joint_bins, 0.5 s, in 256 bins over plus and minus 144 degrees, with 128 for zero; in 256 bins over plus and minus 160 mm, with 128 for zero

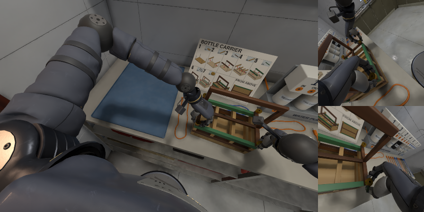R joints 56 67 -78 132 31 -88 97, 441 -292 136, 0 1 -100, 86 -51 0, 17, tips 14 30 124, 24 63 125, 6 62 125, -10 43 56, -22 42 51. L joints 97 24 -120 105 103 -27 -20, 433 -27 137, 1 0 -100, 0 100 0, 18, tips 16 -29 124, 24 -62 125, 6 -62 124, -10 -42 56, -22 -41 51. Torso joints 744. Base. Head 25 55. Camera 116 30 644, 52 24 -82, 42 -91 0

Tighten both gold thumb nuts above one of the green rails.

127 118 132 122 134 107 150 6 128 128 128 128 128 128 128 128 128 128 128 128 128 128 128 115 126 145 116 138 101 91 8 127 128 128 128 128 128 128 128 128 128 128 128 128 128 128 127 128 128 128 128 128
